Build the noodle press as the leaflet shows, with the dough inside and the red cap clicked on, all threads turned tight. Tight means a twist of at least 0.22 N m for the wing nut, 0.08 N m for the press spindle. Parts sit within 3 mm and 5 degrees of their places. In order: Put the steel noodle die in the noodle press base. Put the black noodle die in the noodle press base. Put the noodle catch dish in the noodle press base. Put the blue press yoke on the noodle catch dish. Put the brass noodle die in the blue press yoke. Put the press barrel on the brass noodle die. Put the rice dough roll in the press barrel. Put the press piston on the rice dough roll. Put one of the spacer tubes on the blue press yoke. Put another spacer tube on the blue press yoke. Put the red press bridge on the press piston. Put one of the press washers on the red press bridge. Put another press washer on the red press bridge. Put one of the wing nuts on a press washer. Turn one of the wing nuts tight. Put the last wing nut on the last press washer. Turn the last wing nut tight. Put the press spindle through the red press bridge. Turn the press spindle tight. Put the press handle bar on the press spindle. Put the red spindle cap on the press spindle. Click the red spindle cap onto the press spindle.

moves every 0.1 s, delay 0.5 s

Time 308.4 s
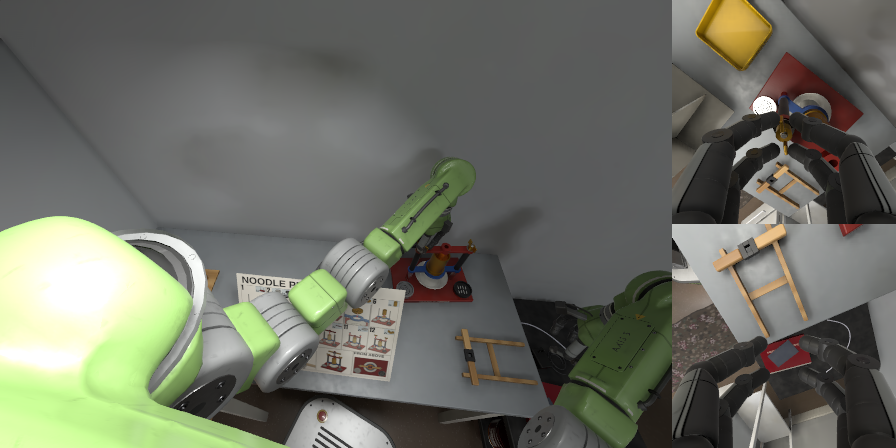C550 R637662291500600500548500588031t518476647i518523647m482523647r482477646e580614241 L564653357500600500592500539008t518512647i518488646m482489646r482512647e509602305 E528550

Lr500498499e502517503
Li500502499e502517503
Li500501500r500498499
hold
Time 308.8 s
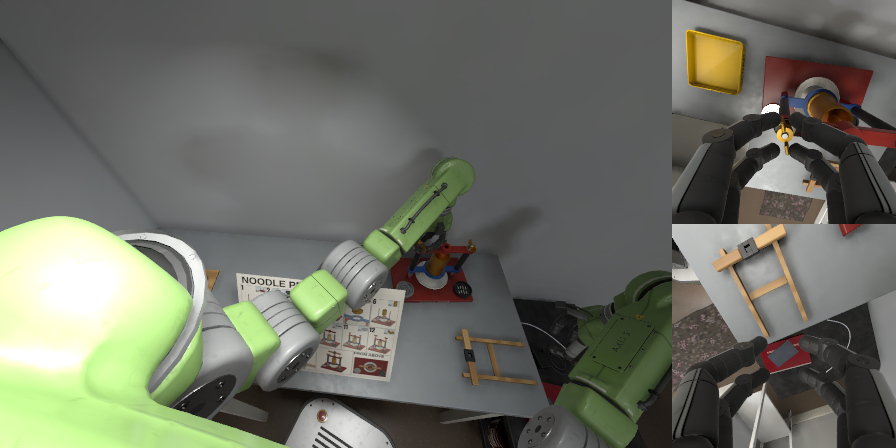C550 R637662291500600500548500588031t518476647i518523647m482523647r482477646e580614241 L564653357500600500599500511008t518512647i518489646m482489646r482513647e509603305 E528550

L498497499500495500500
L498492499500485500500
L498489499500471500500r500498500
L498490499500456500500i500499500r500499500
L498493499500447500500r500501500
L498496499500446500500r500501500
L499499499500448500500
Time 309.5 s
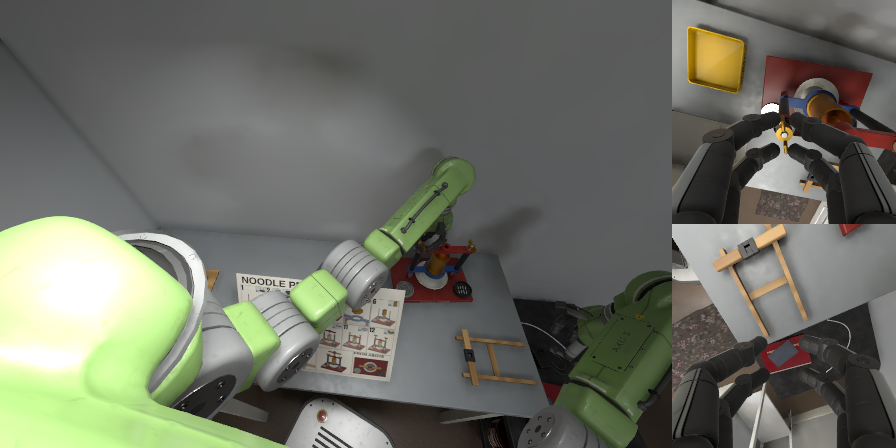C550 R637662291500600500548500588031t518476647i518523647m482523647r482477646e580614241 L564652357500600500598500520007t518512647i518489646m482489646r482512646e509602305 E528550

L499499499500449500500
L499499499500449500500
L498499500500448500500
L498499500500448500500
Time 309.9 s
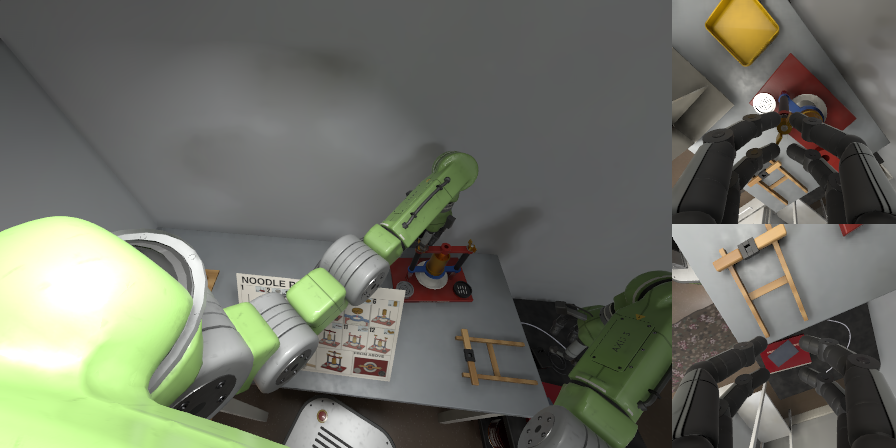C550 R637662291500600500548500588031t518476647i518523647m482523647r482477646e580614241 L564649357500600500562500578008t518512647i518488646m482489646r482511646e509598305 E528550

L498499499500449500500
L499499499500449499500
L499499499500449500500
L498499499500449500500
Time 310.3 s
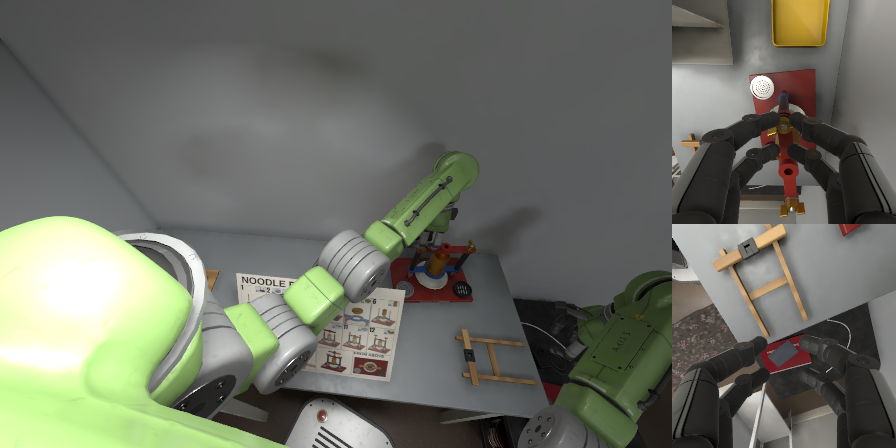C550 R637662291500600500548500588031t518476647i518523647m482523647r482477646e580614241 L564649357500600500493500600008t518512647i518488646m482489646r482512646e508594304 E528550

L498499499500449500500
L498501499500447500500
L499503500500446500500
L499506500500457499500
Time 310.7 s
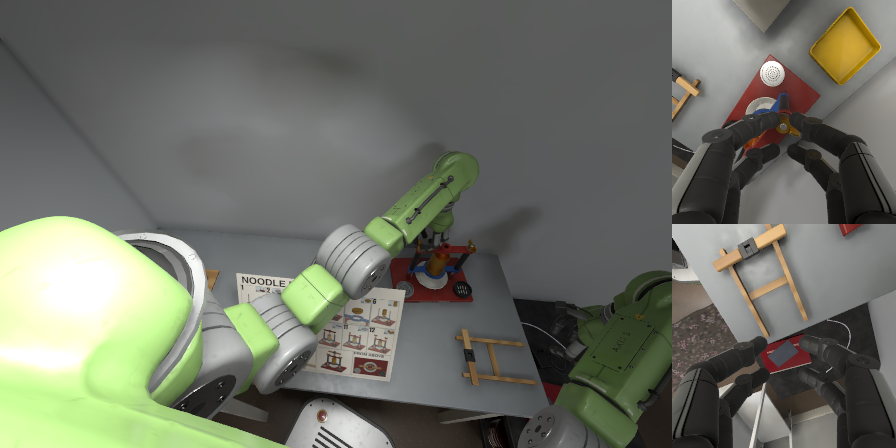C550 R637662291500600500548500588031t518476647i518523647m482523647r482477646e580614241 L564649357500600500427500568008t518512647i518488646m482489646r482512646e508589304 E528550

L498510499500478499500
L498510499500506500500
L498505499500533500500
L498501499500550500500
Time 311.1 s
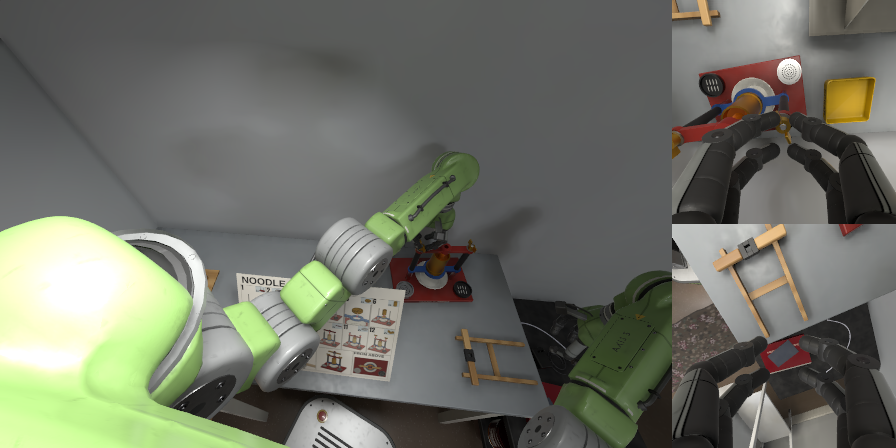C550 R637662291500600500548500588031t518476647i518523647m482523647r482477646e580614241 L564649357499600500400499499008t518512647i518488646m482489646r482512646e508585304 E528550

L498500499500556500500
L498500499500557500500r500499501
L498500499500556500500i500502500
L498499500500556500500
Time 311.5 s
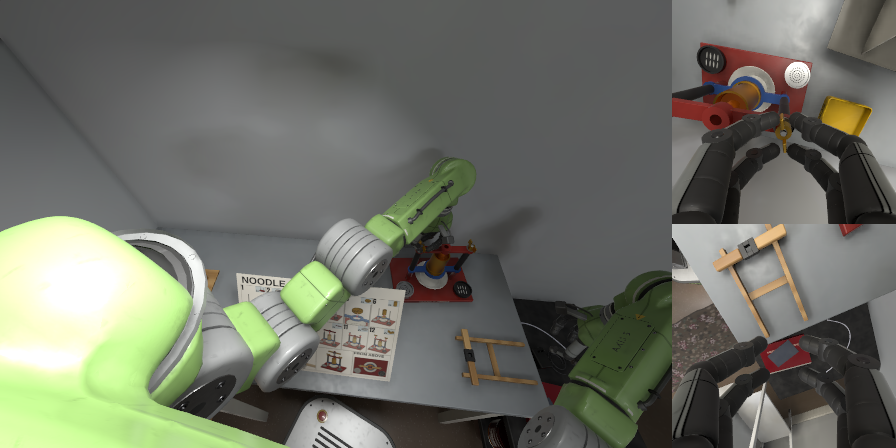C550 R637662291500600500548500588031t518476647i518523647m482523647r482477646e580614241 L565653357500600500400500501009t518512647i518487647m482489646r482512646e508588304 E528550

L498499500500556500500
L498499500501556499500i500503499
L498500499501556499500i500504499r500499499
L498500499500556500500
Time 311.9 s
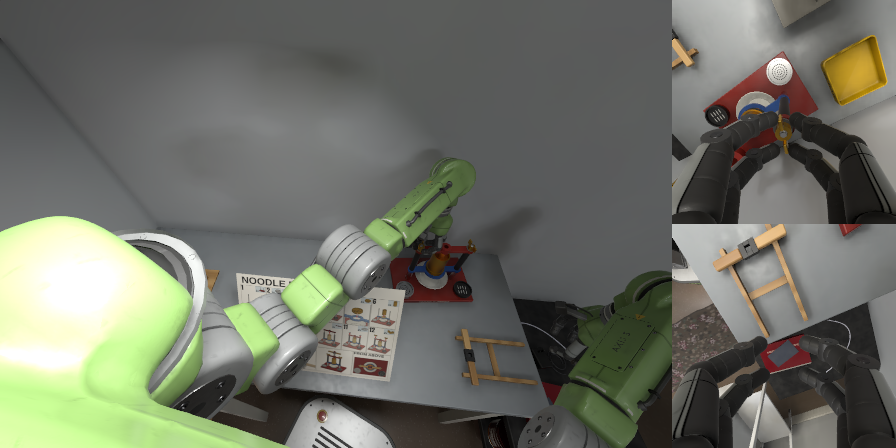C550 R637662291500600500548500588031t518476647i518523647m482523647r482477646e580614241 L564653357500600500432500573010t518512647i518486647m482489646r482513647e508592304 E528550

L498499499500556500500i500504499r500498499
L499499500500556500500r500498499
L499499500500556500500i500504499
L499499499501556500500
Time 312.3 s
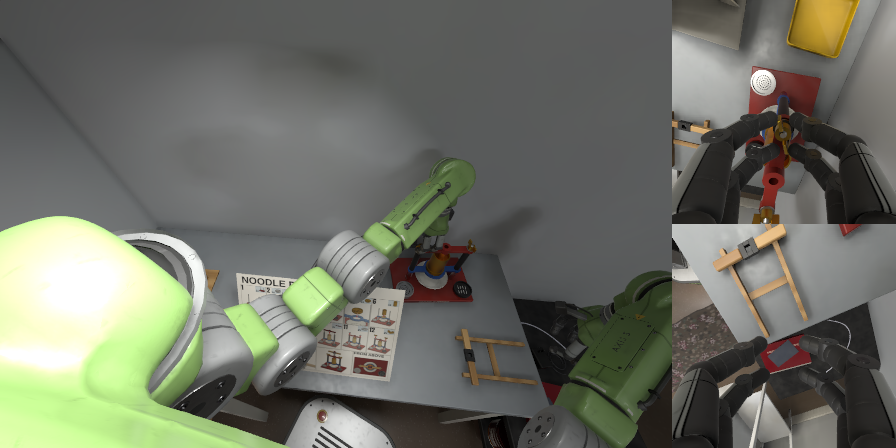C550 R637662291500600500548500588031t518476647i518523647m482523647r482477646e580614241 L564653357500600500505500600010t518512647i518486647m482489646r482513647e508596304 E528550

L499499499501556499500r500498499
L498497499500539500500i500503499
L498492499500508500500i500503498r500498499
L499488499500478500500i500502498
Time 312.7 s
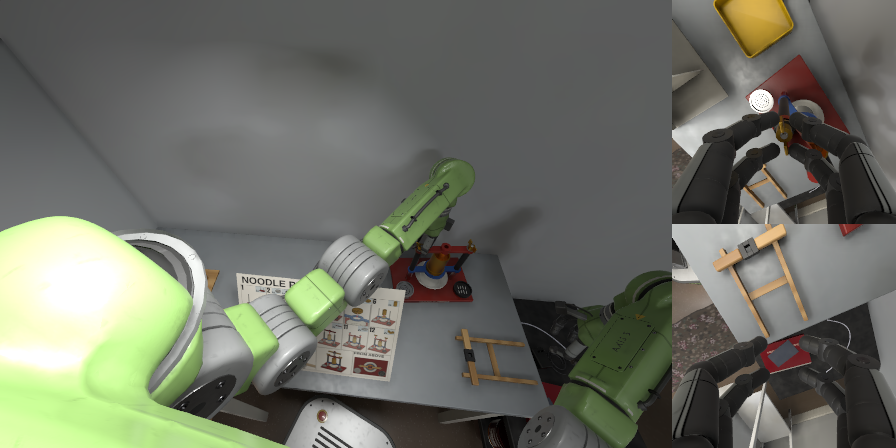C550 R637662291500600500548500588031t518476647i518523647m482523647r482477646e580614241 L564653357500600499576501565009t518512647i518488647m482489646r482513647e509599304 E528550

L499489499500457500500
L498492499500447500500i500499500r500500501
L498496499500446500500i500497501
L498499500500448500500r500501500
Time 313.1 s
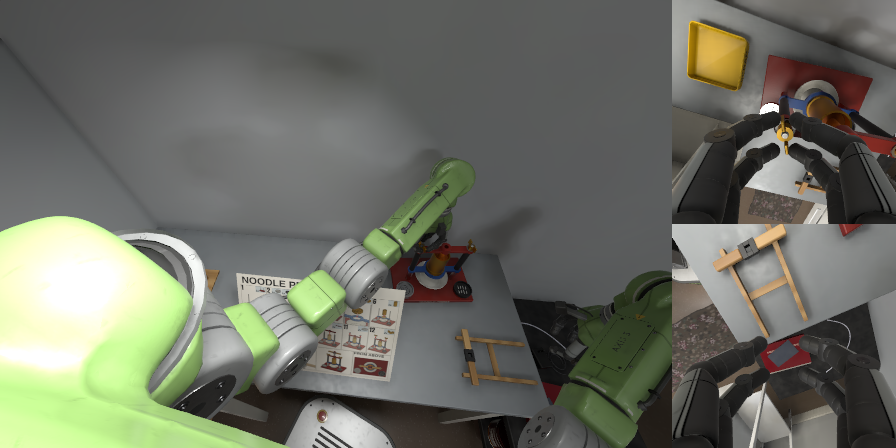C550 R637662291500600500548500588031t518476647i518523647m482523647r482477646e580614241 L564652357500600500598500520007t518512647i518489647m482489646r482512647e509601304 E528550

L499499500500448499500i500498501r500501500
L499499499500448499500
L498499499500449500500
L498499499499449500500
